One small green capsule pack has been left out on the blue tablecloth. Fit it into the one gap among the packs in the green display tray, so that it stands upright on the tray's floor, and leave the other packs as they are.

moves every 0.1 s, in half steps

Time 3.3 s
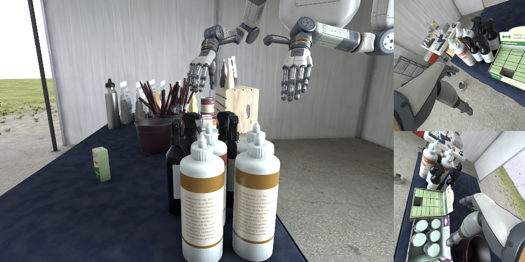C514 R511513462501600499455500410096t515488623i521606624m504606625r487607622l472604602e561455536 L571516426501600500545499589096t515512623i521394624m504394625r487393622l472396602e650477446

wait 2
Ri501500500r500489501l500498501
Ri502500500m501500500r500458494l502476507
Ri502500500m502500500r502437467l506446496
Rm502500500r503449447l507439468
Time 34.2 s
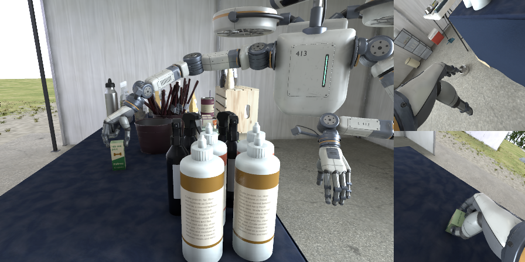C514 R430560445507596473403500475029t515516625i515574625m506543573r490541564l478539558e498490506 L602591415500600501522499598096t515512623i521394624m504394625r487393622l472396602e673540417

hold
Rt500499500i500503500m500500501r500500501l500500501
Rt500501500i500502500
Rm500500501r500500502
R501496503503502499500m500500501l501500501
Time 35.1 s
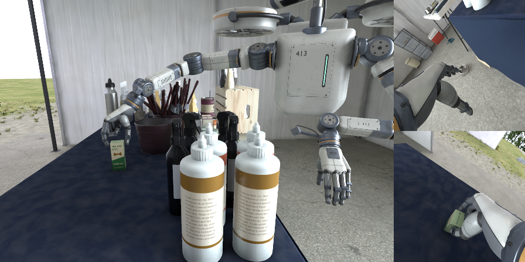C514 R430559446506597476403500477032t515514625i515579625m506543574r490540566l479539560e498490507 L602591415500600501522499598096t515512623i521394624m504394625r487393622l472396602e673540417

hold
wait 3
Rt500505500i500495500
hold
Rt500505500i500495500
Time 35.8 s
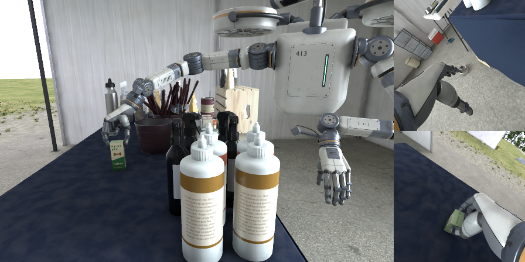C514 R430559446506597476403500477026t515518625i515575625m506543574r490540566l479539560e498490507 L602591415500600501522499598096t515512623i521394624m504394625r487393622l472396602e673540417

Rt500505500i500495500
Rt500502500i500498500
Rt500506499i501494499m500500498r500501498l500500499
Rt500509498i501492498m500500497r500500497l500500497
Rm500500497r500500497l501500497
Rt501510499i501491499m500500497r500500497
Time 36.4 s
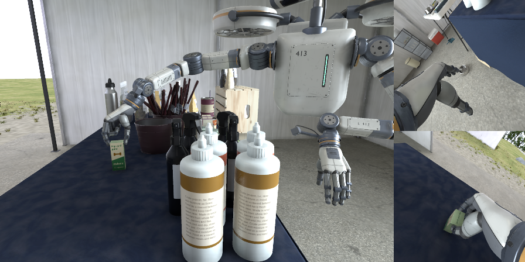C514 R430559446506597476403500477024t515519624i515574625m506543571r490540563l479539557e498490507 L602591415500600501522499598096t515512623i521394624m504394625r487393622l472396602e673540417

Rt501509499m500500497r500500497l501501497
Rm500500497r500500497
Rm500500497r500500497l500500498
Rm500500497r500500497l500500498
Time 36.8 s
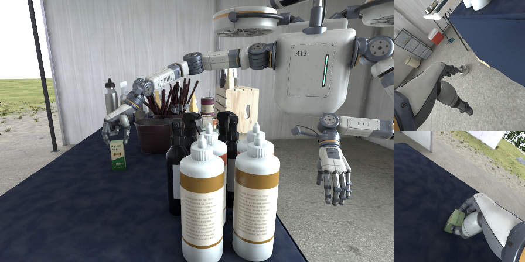C514 R430559446506597476403500477024t515520625i515573625m506544568r490540560l479540554e498490507 L602591415500600501522499598096t515512623i521394624m504394625r487393622l472396602e673540417

R500496500 L500496500
R500486500m500500497r500501498l500501498e500484500 L500486500e500486500
R500470500e498468499 L500470500e500470500
R500456500e500458500 L500458500e500460500
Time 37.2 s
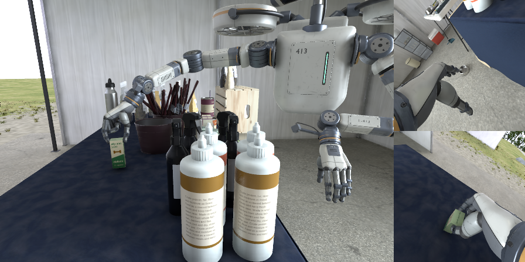C514 R430556446506597476403500477024t515520625i515573625m506544564r491541557l479540552e498486507 L602588415500600501522499598096t515512623i521394624m504394625r487393622l472396602e673537417

R500448500m500501499r499501499l500501499e501456503 L500448500e500458500
R500448500e501456503 L500450500e500458500
R500456500e500458500 L500458500e500458500
R500460500m500501499r500502499e500458500 L500460500e500458500
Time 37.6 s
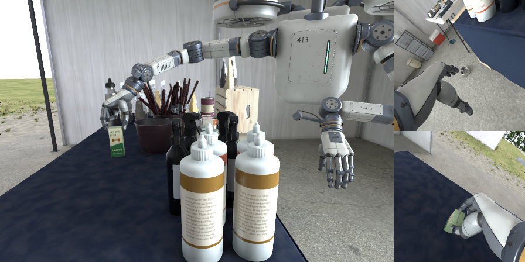C514 R430545446506597476403500478025t515520625i515573625m506544563r490541557l478541551e499477507 L602577415500600501522499598096t515512623i521394624m504394625r487393622l472396602e673528417

R500460500e500458500 L500458500e500458500
R500458500e500458500 L500458500e500458500
R500458500e500458500 L500460500e500458500
R500462500e498458499 L500462500e500458500
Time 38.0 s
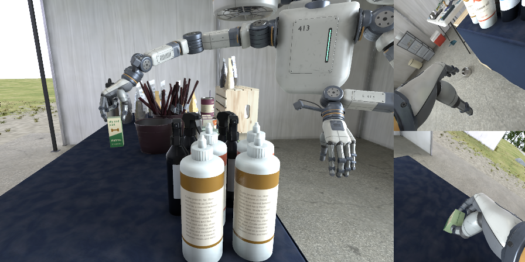C514 R430536446506597476403500477025t515520625i515573625m506545562r490543556l478541551e499468507 L602568415500600501522499598096t515512623i521394624m504394625r487393622l472396602e673519417

R500468500e499462497 L500470500e500458500
R500480500e499474497 L500482500e502470501
hold
R500500500
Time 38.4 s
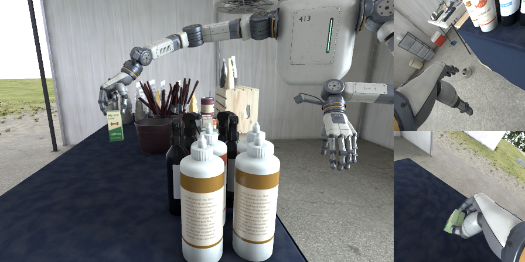C514 R430532446506597476403500477025t515520625i515573625m506545562r490543556l478541551e498462507 L602564415500600501522499598096t515512623i521394624m504394625r487393622l472396602e673513417

hold
hold
R502478501
R504454501501498498500
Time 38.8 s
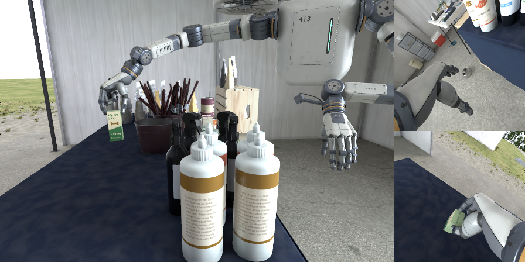C514 R430530446506597476403500477025t515520625i515573625m506545562r490543556l478541551e499462507 L602564415500600501522499598096t515512623i521394624m504394625r487393622l472396602e673513417

R514428497501492496500
R527410497498488492500
R544406496498480489500
R557414495496474488500
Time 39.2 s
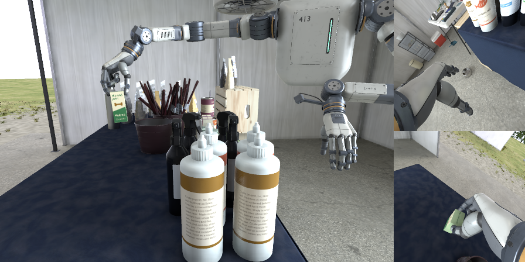C514 R434515446511597477404504471025t515520625i515573625m506545562r490543556l478541551e501456513 L602564415500600501522499598096t515512623i521394624m504394625r487393622l472396602e673513417

R568430493495470487500
R573444492495466487500
R577456490495464487500
R580464490494464488500
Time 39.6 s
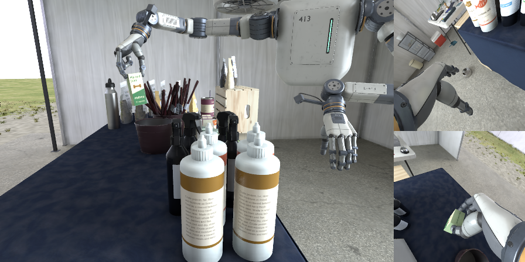C514 R452499444527594478416512447025t515520625i515573625m506545562r490543556l478541551e504452519 L602564415500600501522499598096t515512623i521394624m504394625r487393622l472396602e673513417

R583474492492464487500
R583480492492464487500e514500522
R587484490491464489500
R590488489491464492500
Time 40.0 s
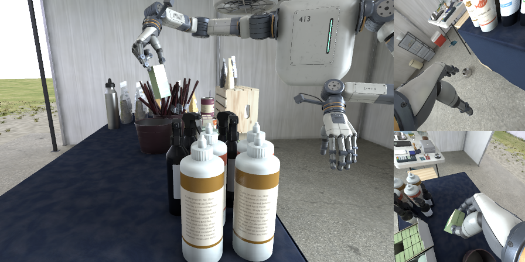C514 R468494443538590481432514428025t515520625i515573625m506545562r490543556l478541551e507451524 L602564415500600501522499598096t515512623i521394624m504394625r487393622l472396602e673513417

R592492491492464494500
R593494489490464498500
R592498491488464499500
R592500491491464499500
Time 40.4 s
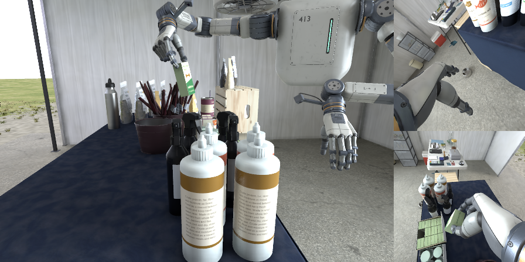C514 R491493441546588486457509410025t515520625i515573625m506545562r490543556l478541551e511450528 L602564415500600501522499598096t515512623i521394624m504394625r487393622l472396602e673513417

R593500489491464499500
R594502490490464500500
R594506490490464500500
R596514488490464500500
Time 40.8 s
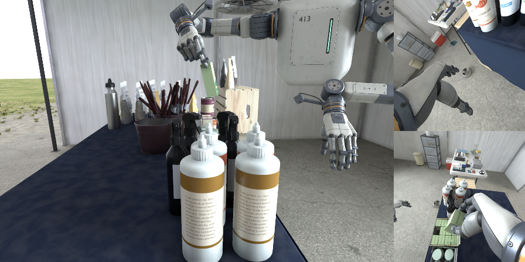C514 R512493439548587493483502402025t515520625i515573625m506545562r490543556l478541551e512450530 L602564415500600501522499598096t515512623i521394624m504394625r487393622l472396602e673513417

R593534489493468507500
R587556490496472517500
R569576492498480523500t502509498
R551590494499486526500
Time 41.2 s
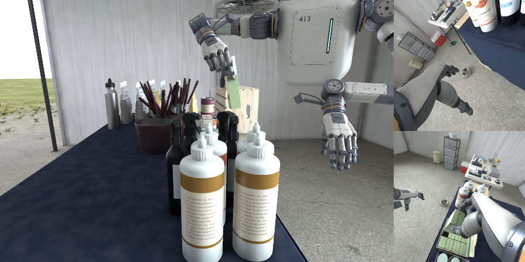C514 R530505437539592500503498400025t516520625i515573626m506545562r490543556l478541551e510451527 L602564415500600501522499598096t515512623i521394624m504394625r487393622l472396602e673513417

R534596497500492524500
R521596498501496520500
R511576498501500513500
R503552499
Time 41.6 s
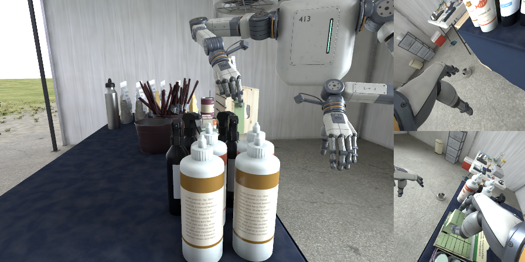C514 R535523437527596502508499400025t517520624i515574626m506545562r490543556l478541551e505453520 L602564415500600501522499598096t515512623i521394624m504394625r487393622l472396602e673513417

R497528501
R497512501499500502500
hold
hold
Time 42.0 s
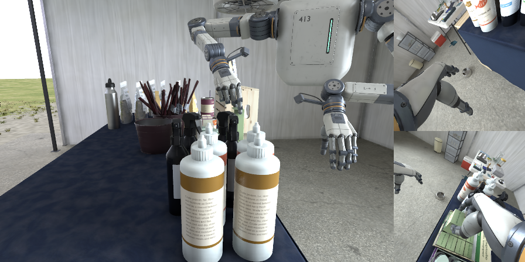C514 R535528436525597501508499400025t517520624i515574626m506545562r490543556l478541551e504454519 L602564415500600501522499598096t515512623i521394624m504394625r487393622l472396602e673513417

hold
R500504500499498502500t500509499i501490498
R502508501496496502500
R502510501496496502500
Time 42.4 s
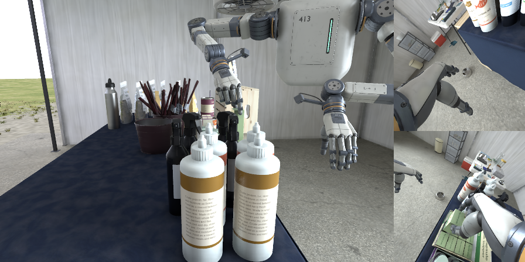C514 R535529437524597500509498400025t516519624i515573625m506545562r490543556l478541551e504454519 L602564415500600501522499598096t515512623i521394624m504394625r487393622l472396602e673513417

R500510500496498502500
R500512500
R500516500
R500522500
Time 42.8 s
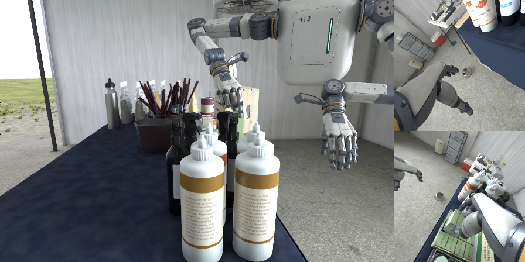C514 R535532437524597499510496401025t516519625i515573625m506545562r490543556l478541551e503455518 L602564415500600501522499598096t515512623i521394624m504394625r487393622l472396602e673513417

R500528500
R500538500
R500546500
R498550499
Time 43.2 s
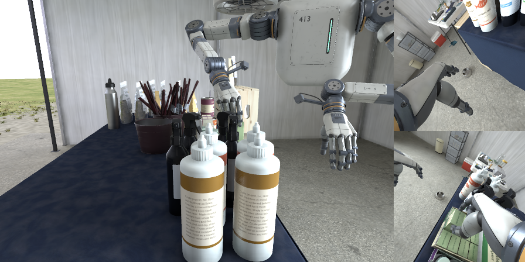C514 R535540437524597499510496401025t516519625i515573625m506545562r490543556l478541551e501458514 L602564415500600501522499598096t515512623i521394624m504394625r487393622l472396602e673513417

R500550500
R500548500
R500544500
R500534500
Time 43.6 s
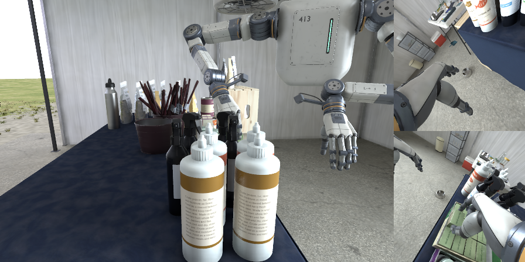C514 R535551437524597499510496401025t516519625i515573625m506545562r490543556l478541551e500464510 L602564415500600501522499598096t515512623i521394624m504394625r487393622l472396602e673513417

R500524500
R500512500t499510499
hold
hold
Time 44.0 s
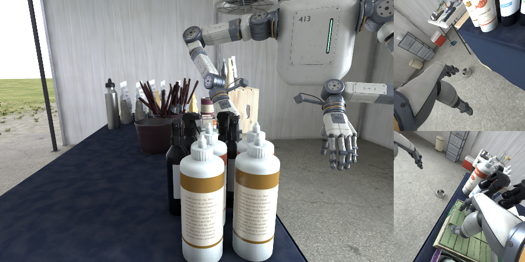C514 R536554437524597499510496401025t516519625i515573625m506545562r490543556l478541551e499465508 L602564415500600501522499598096t515512623i521394624m504394625r487393622l472396602e673513417

hold
Rt500507499i501493499
Rt500502500i500498500
Rt500499500i500501500
Rt500497500i500503500
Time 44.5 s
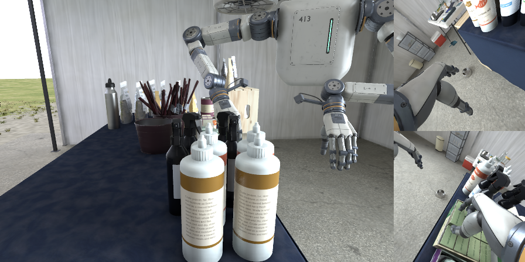C514 R536554437524597499510496401027t516519625i515575626m506545562r490543556l478541551e499465508 L602564415500600501522499598096t515512623i521394624m504394625r487393622l472396602e673513417

Rt500494500i500504500
Rt500495500
hold
Rt499496500
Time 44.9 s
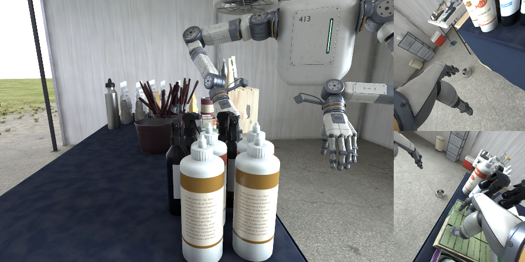C514 R535554437524597499510496401032t516515625i515578626m506545562r490543556l478541551e499465508 L602564415500600501522499598096t515512623i521394624m504394625r487393622l472396602e673513417

R500498500t499493500i500505500m500499502r500499502l500499501
R500488500t499492500m500498507r500498504l500499503
R500472500t499493499i500505500m500498507r500497505l500499503
R502450501t500487500i500514500m500499507r500499506l501499505
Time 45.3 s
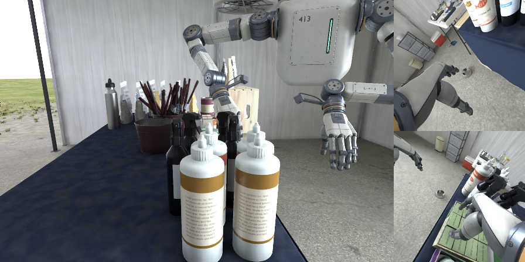C514 R535549437524597499510496401042t515507624i515584626m506543569r490540560l478540554e500464510 L602564415500600501522499598096t515512623i521394624m504394625r487393622l472396602e673513417

R506434502t500490500m500500505
R512428501m500501504r500500504l500500503
R516432501l500500502
R516448501r500500502l500500502
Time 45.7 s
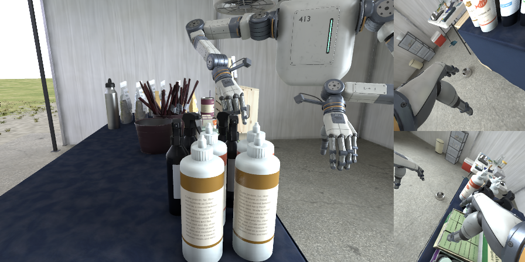C514 R538535437523597499510496401057t515498625i515595626m506544574r490540565l478540558e502457516 L602564415500600501522499598096t515512623i521394624m504394625r487393622l472396602e673513417

R513464502r500500501e507492517
R507482500
hold
hold
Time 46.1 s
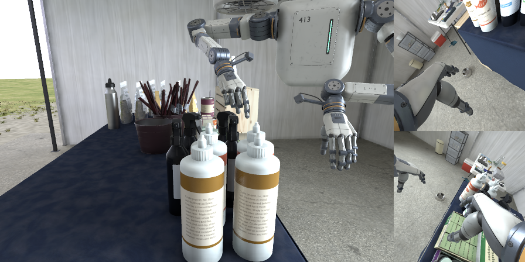C514 R539531437523597499510496401057t515498625i515596626m506544574r490540566l478540559e503456518 L602564415500600501522499598096t515512623i521394624m504394625r487393622l472396602e673514417

hold
hold
hold
hold
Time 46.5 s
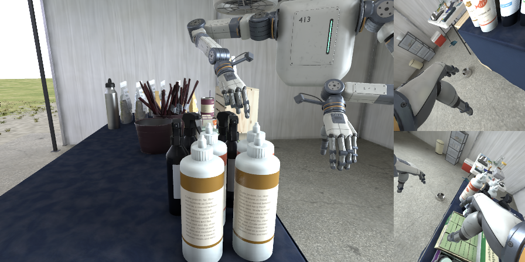C514 R539531437524597499510496401057t515498625i515596626m506544574r490540566l478540559e503456518 L602564415500600501522499598096t515512623i521394624m504394625r487393622l472396602e673513417

hold
hold
hold
hold
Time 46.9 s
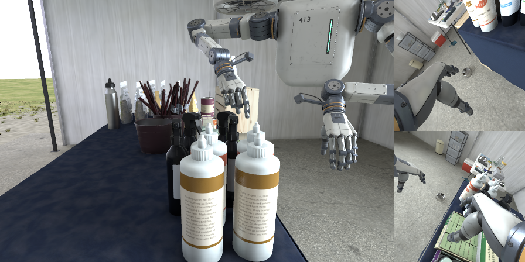C514 R539531437524597499510496401057t515498625i515596626m506544574r490540566l478540559e503456518 L602564415500600501522499598096t515512623i521394624m504394625r487393622l472396602e673513417

done
